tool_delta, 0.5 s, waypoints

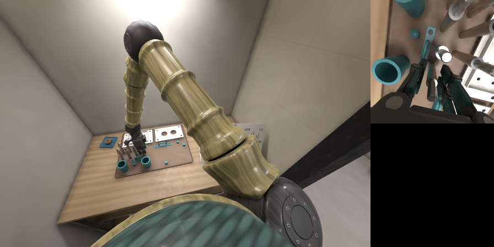R -310 747 521, 0 100 0, -22 0 97, 33. Base. Head -36 43. Camera 828, 0 68 73, 100 0 0

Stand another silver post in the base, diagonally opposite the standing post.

R500500500500500500467 E501500
